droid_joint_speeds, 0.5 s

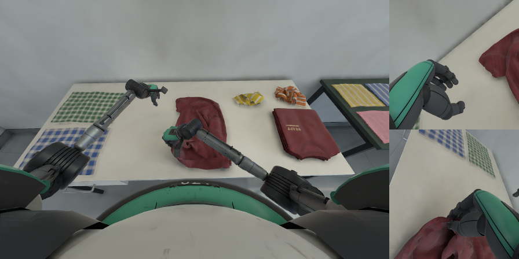R joints 20 10 -55 88 32 -57 -18, 359 110 901, 1 0 -100, 37 93 0, 0, tips 15 42 125, 22 55 127, 2 50 127, -13 47 122, -27 49 109. L joints 33 28 -37 78 20 -54 31, 603 213 971, 9 0 -100, -100 0 -9, 36, tips 15 -21 124, 21 -72 125, 4 -73 125, -12 -73 122, -27 -75 109. Torso joints 455. Base. Head 0 57. Camera 70 0 1500, 54 0 -84, 0 -100 0

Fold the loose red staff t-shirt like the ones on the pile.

[-0.01, 0.03, 0.03, 0.05, 0.00, -0.01, 0.03, 1.00, 0.000, 0.000, 0.000, 0.000, 0.000, 0.000, 0.000, 0.000, 0.000, 0.000, 0.000, 0.000, 0.000, 0.000, 0.000, 0.00, 0.00, 0.00, 0.00, 0.00, 0.00, 0.00, 0.62, 0.000, 0.000, 0.000, 0.000, 0.000, 0.000, 0.000, 0.000, 0.000, 0.000, 0.000, 0.000, 0.000, 0.000, 0.000, 0.000, 0.000, 0.000, 0.000, 0.00, 0.00]
